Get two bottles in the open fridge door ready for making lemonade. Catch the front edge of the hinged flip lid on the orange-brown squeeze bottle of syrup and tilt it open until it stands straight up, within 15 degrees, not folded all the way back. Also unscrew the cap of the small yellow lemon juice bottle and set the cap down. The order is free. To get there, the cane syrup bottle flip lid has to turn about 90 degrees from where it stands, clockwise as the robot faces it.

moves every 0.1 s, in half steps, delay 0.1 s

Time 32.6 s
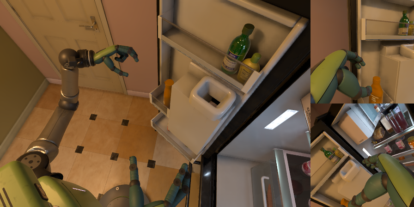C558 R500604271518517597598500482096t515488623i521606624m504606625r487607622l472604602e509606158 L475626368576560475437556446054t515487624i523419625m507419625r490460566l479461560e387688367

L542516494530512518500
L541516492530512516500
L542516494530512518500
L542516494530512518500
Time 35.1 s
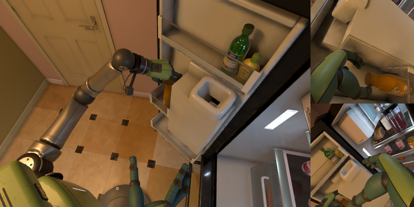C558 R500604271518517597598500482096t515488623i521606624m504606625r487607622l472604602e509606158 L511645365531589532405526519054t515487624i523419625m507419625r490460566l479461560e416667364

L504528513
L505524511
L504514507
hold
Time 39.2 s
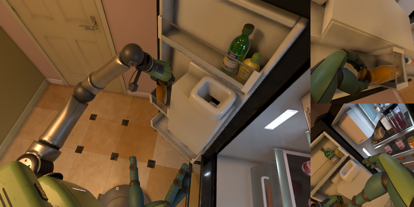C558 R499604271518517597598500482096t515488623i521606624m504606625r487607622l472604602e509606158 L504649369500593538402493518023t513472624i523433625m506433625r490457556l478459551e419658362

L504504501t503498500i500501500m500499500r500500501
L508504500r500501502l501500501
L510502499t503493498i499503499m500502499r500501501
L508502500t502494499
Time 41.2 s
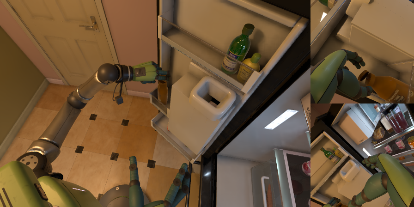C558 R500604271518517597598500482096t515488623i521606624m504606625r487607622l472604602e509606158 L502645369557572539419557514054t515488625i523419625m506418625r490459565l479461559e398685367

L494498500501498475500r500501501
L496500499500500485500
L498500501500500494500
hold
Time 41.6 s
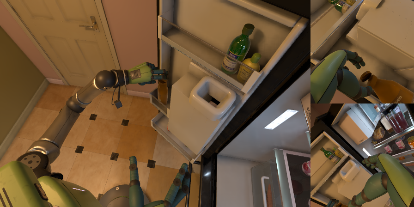C558 R500604271518517597598500482096t515488623i521606624m504606625r487607622l472604602e509606158 L501645369566564540427567514054t515488625i523419625m506418625r490460566l479461559e395691366

hold
L502500499
L507496502
L512492505
L516490506
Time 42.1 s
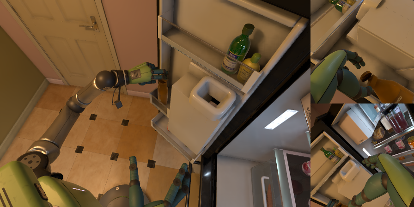C558 R499604271518517597598500482096t515488623i521606624m504606625r487607622l472604602e509606158 L502644369566564540427567514054t515488625i523419625m506418625r490460566l479461559e396690366

L521488506
L521482506
L518478505
L518478503
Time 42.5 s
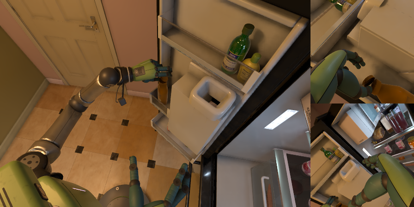C558 R500604271518517597598500482096t515488623i521606624m504606625r487607622l472604602e509606158 L507641370566564540427567514054t515488625i523419625m506418625r490460566l479461559e401687366

L519480501
L521482502
L523484501
L520490503
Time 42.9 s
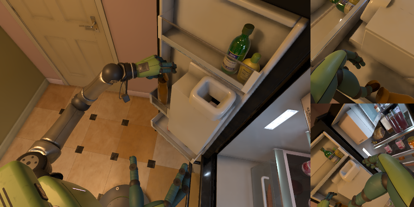C558 R500604271518517597598500482096t515488623i521606624m504606625r487607622l472604602e509606158 L511637371566564540427567514054t515488625i523419625m506418625r490460566l479461559e406684365

L515492502
hold
hold
L500500500
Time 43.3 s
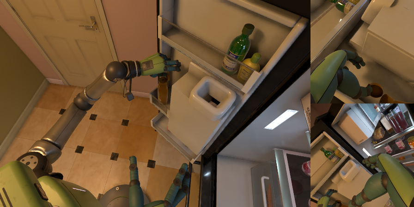C558 R500604271518517597598500482096t515488623i521606624m504606625r487607622l472604602e509606158 L514635371566564540427567514054t515488625i523419625m506418625r490460566l479461559e408683365

hold
L500500500
L493498498
L486494496
L474490489
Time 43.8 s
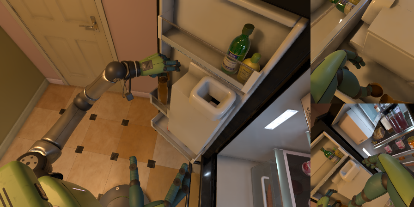C558 R500604271518517597598500482096t515488623i521606624m504606625r487607622l472604602e509606158 L512635370566564540427567514054t515488625i523419625m506418625r490460566l479461559e407683365

L463486482502500499500
L452482466504502501500
L448482451506504500500
L447480434509504502500
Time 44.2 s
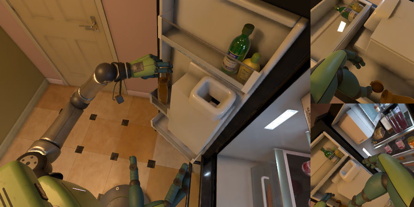C558 R500604271518517597598500482096t515488623i521606624m504606625r487607622l472604602e509606158 L502631363567562541427567517054t515488625i523419625m506418625r490460566l479461559e402682367

L447480426509504502500
L451482427509506502500
L458486435509506503500
L469490453507504502500
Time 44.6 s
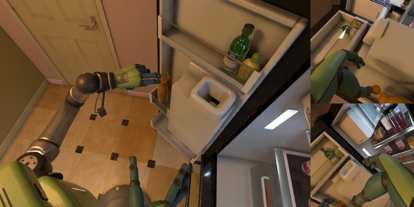C558 R499604271518517597598500482096t515488623i521606624m504606625r487607622l472604602e509606158 L491628348567560543427564524054t515488625i523419625m506418625r490460566l479461559e398678368

L481492470
L492496486
hold
hold
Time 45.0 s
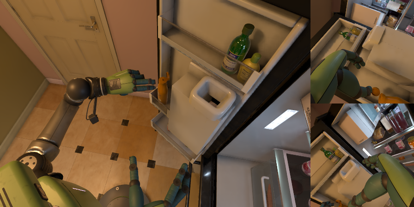C558 R500604271518517597598500482096t515488623i521606624m504606625r487607622l472604602e509606158 L489627344567560543427564525054t515488625i523419625m506418625r490460566l479461559e398677368

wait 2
Lt500503500i499496501m500505499
Lt500510501i497488502m499520489
Lt500518500i494482500m499533471
Lt500520498i494483498m500530456
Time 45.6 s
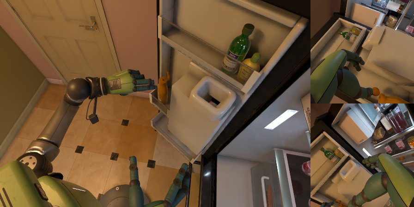C558 R500604271518517597598500482096t515488623i521606624m504606625r487607622l472604602e509606158 L489627344567560543427564525059t515498625i520407627m505441611r490460566l479461559e398677368

Li495488497m501516464
Lt500507498m501502484
Lm501501494
hold
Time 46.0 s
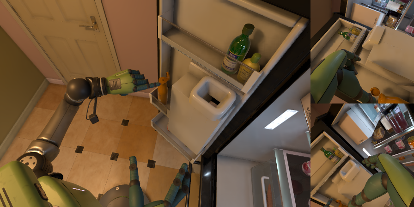C558 R500604271518517597598500482096t515488623i521606624m504606625r487607622l472604602e509606158 L489627344567560543427564525071t515512623i515395624m506456577r490460566l479461559e398677368

Lm500501497
hold
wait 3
Ri501500500m501500500r500484501l500495502
Ri502500500r500456492l502471507
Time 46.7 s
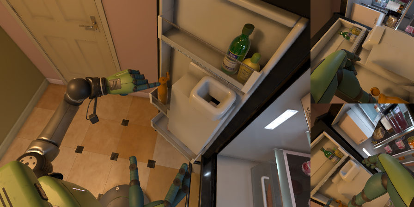C558 R500604271518517597598500482096t515488623i521606624m504606625r487606622l472604602e509606158 L489627344567560543427564525071t515512623i515395624m506457574r490460566l479461559e398677368

Ri502500500m502500500r502439465l506443491
Rr503454448l507443463
Rr502480459l505468453
Rl501494470
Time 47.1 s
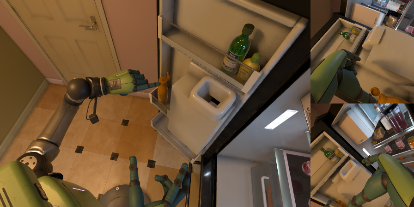C558 R500604271518517597598500482096t515488623i523606624m506606625r490540579l479539581e509606158 L489627344567560543427564525071t515512623i515395624m506457574r490460566l479461559e398677368

Rl500501488
Rr500500498l500501497
Rr500500498l500500498
hold
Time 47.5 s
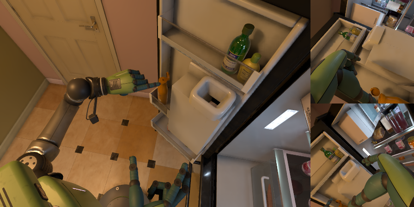C558 R500604271518517597598500482096t515488623i523606624m506606625r490539567l478539560e509606158 L489627344567560543427564525071t515512623i515395624m506457574r490460566l479461559e398677368

Rr500500498
Rr500501499
Rr500501499
Rr500501499
Rt500502501i500495501m500498500 L500500500502500501500t501492502i500507502
Rt500507501i500489501m500492500 L507492496504502501500t501486502i500513502
Rt500511501i500486501m500488500 L516482489509504502500t500484501i500516501
Rt500512501i501488500m500488500 L534464480515508502500t500488500i500511500
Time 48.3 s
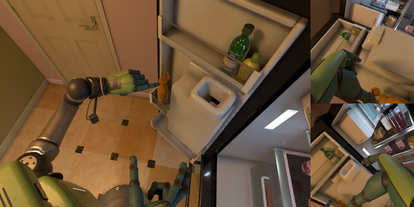C558 R499604271518517597598500482091t515493624i523597626m506601625r490540566l478539560e509606158 L490625344568559544427563528056t515502625i515405626m506457574r490460566l479461559e400675368

Rt500512500i501489500m500488500 L548450471524512503500t500490500i500510500
Rt500512500i500491500m500488500 L559440466530514503500t500488500i500511500
R500500500t500510500i500496500m500494500 L564436464533514505500t500487500i500511500
Rt500505500i500497500m500495500 L567434465533514505500t500490500i500511500
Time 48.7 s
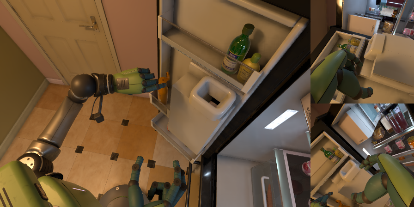C558 R500604271518517597598500482061t515508624i524583626m506585625r490540566l478539560e509606158 L501614337570552549429554545033t515487625i515420626m506457574r490460566l479461559e413662365

Rt500501500m500499500 L569436467533516505500t500491500i500506500
Rt500510499i499493499m500494499r500500498l501501498 L572438470532516503500t500498500i500506500
Rt500501500i500499500m500499500r501500500l501500500 L575440471532516503500t500497500
Ri500502500m500499500r500500501 L578442475532514503500t500498499i500505499
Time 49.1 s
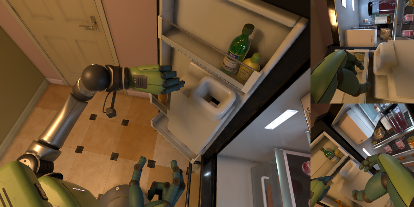C558 R499604272518517597598500482049t515516624i523578625m506581625r490540565l479539559e509606158 L516599330574542552434538565020t515478625i515429626m506457574r490460566l479461559e425648358

Rr500500501l500500501 L579446478532514503500t501489498i501512497m500500498r500500498l500500498
L583446484533516505500t500499500i500502500m500500501r500500501l501500500
L583448486533516505500i499497501m500500501r500500501l500500501
L581452486532514503500t499504501i499494501
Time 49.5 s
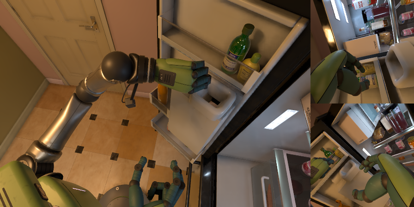C558 R499604272518517597598500482054t515512625i524581625m506581625r490540566l479539560e509606158 L534587325579532552441518579011t516473624i516436625m506457574r490460565l479461559e436635345

L574458488528512502500
L555468494520510503500
L537480497515508500500e516468462
L516490499
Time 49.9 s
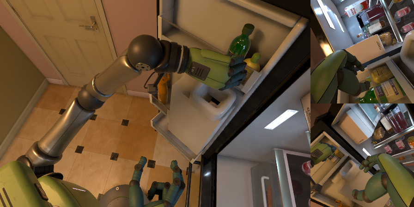C558 R500604271518517597598500482054t515512625i524581625m506581625r490540566l479539560e509606158 L549578323583524550448501585016t515475624i515431625m506457574r490460566l478461560e443626333

L502496501502500499500
hold
hold
L506502505
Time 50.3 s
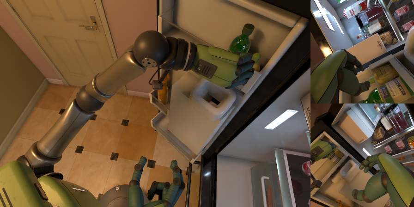C558 R500604271518517597598500482054t515512625i524581625m506581625r490540566l479539560e509606158 L550577323583523550448500586016t515476625i515431625m506457574r490460566l478461560e443625332

L514502511e500492494
L524504516e500486487
L527502519e503484482
L527504521e504484480
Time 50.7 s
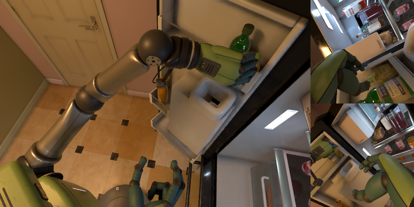C558 R499604271518517597598500482054t515512625i524581625m506581625r490540566l479539560e509606158 L554578325583523551448500585016t515476625i515431625m506457574r490460566l478461560e444623330

L524504518e504484480
L521504515e506488479
L518504511t500496500i500502500e507492481
L512502507t500494500i500504500e506494486
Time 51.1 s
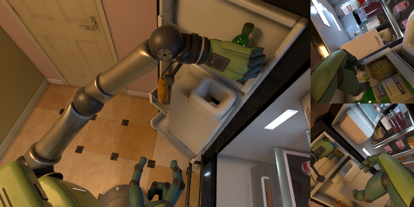C558 R499604271518517597598500482054t515512625i524581625m506581625r490540566l479539560e509606158 L559579329583523550448500586016t515475624i515431625m506457574r490460566l478461560e445620325

L507502504t500494500i500504500e502494491
L503502503t500495500i500504500e499494496
L501500502t500496500i500504500e498496499
Lt500495500i500505500e496496499
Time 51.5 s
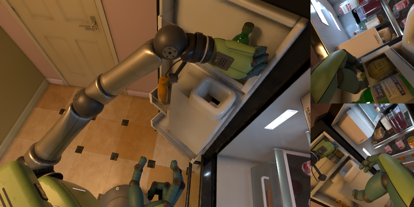C558 R499604272518517597598500482054t515512625i524581625m506581625r490540566l479539560e509606158 L560579330583523550448500586007t515469625i515436625m506457574r490460566l478461560e445619324

Lt500497499i500503499
L500500500t501489496i502511496m500500498r500500498l501500498
Lt502481493i503518493m500500497r500500497
Lt502479492i503519493m500500497l501500497
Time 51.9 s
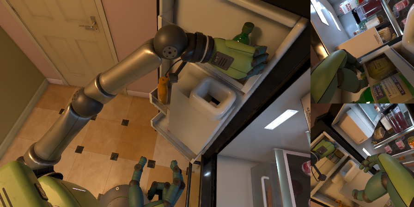C558 R500604272518517597598500482054t515512625i524581625m506581625r490540566l479539560e509606158 L560579330583523551448500585005t515467624i516438625m506457573r490460565l479461559e444618324

Li503519493m500500497r500500497
Lm500500497r500500497l500500497
L499494498502500499500m500500497r500500497
L497486497505500496500m500500497r500500497l500500498e491490498
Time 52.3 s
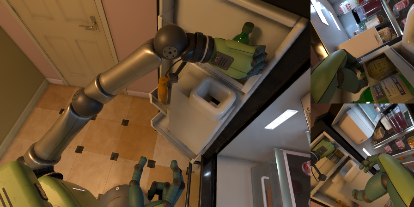C558 R499604272518517597598500482054t515512625i524581625m506581625r490540566l479539560e509606158 L560579330583522551448500585004t515466624i515438625m506456569r490460561l479461555e445618324

L494472493508500491500m500500497r500500497l500499498e486484502
L492464494511500488500e482482503
L490458488514502485500m500500497r499499498l500499498e480482504
L488454487516502485500e485490506
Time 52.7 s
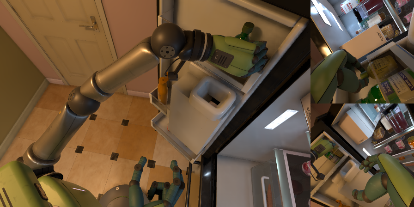C558 R500604272518517597598500482054t515512625i524581625m506581625r490540566l479539560e509606158 L559572328585513552448498585004t515466624i515438625m507456566r491460558l479460553e441614324

L486452488516500485500
L488456487514500485500m500499498r500499499l500499499
L484460482509500489500
L479468479507500494500
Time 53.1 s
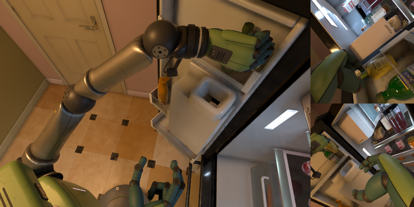C558 R500604271518517597598500482054t515512625i524581625m506581625r490540566l479539560e509606158 L556562325585498552448494585004t515466624i515438625m507456563r490459557l478459552e439612324

L474476474r500498499
L467488468500500500500
L463498467497502503500
L461504466497506503500e464490525
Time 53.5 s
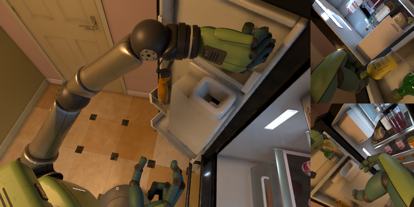C558 R499604271518517597598500482054t515512625i524581625m506581625r490540566l479539560e509606158 L550558319585496552448494585004t515466624i515438625m507455563r490457556l478458551e434610328

L454516466497514505500
L449530467496524507500
L446542472495532510500
L444548473497536511500
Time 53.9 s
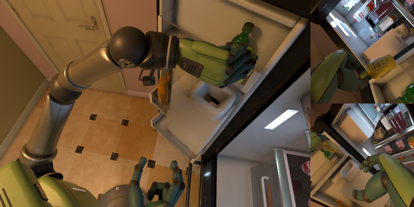C558 R499604271518517597598500482054t515512625i524581625m506581625r490540566l479539560e509606158 L539562311592500540460494591004t515466624i515438625m507455563r490457556l478458551e426614338

L444548473497536511500
L444548473497538511500e485548546
L444548473497538509500
L444548473495540510500
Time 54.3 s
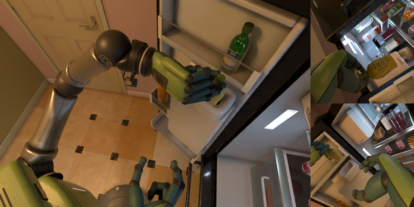C558 R500604271518517597598500482054t515512625i524581625m506581625r490540566l479539560e509606158 L527573305599508514486493599004t515466624i515438625m507455563r490457556l478458551e423624349

L446548472495538512500
L446548472497538511500
L444548473497540509500
L446548474495538510500e503548518
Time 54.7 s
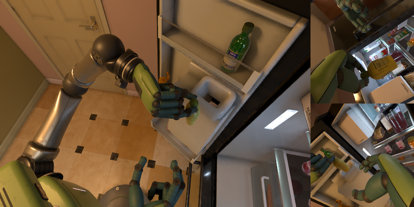C558 R499604271518517597598500482054t515512625i524581625m506581625r490540566l479539560e509606158 L514584298598516486515495599004t515466624i515438625m507455563r490457556l478458551e423636355

L451546475497536511500
L455540476498534509500
L468530483498526507500
L480520489497516505500
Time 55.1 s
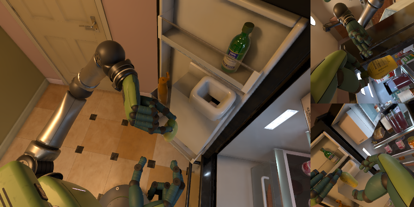C558 R499604271518517597598500482054t515512625i524581625m506581625r490540566l479539560e509606158 L503594292590521462539498592004t515466624i515438625m507455563r490457556l478458551e424645357

hold
hold
L499500498
hold
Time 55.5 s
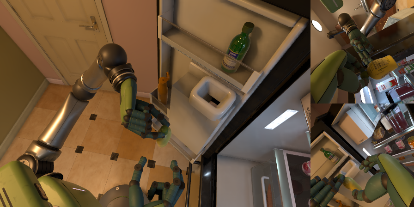C558 R500604271518517597598500482054t515512625i524581625m506581625r490540566l479539560e509606158 L502595291588522458543500590004t515466624i515438625m507455563r490457556l478458551e425646357

L500500500
hold
hold
hold
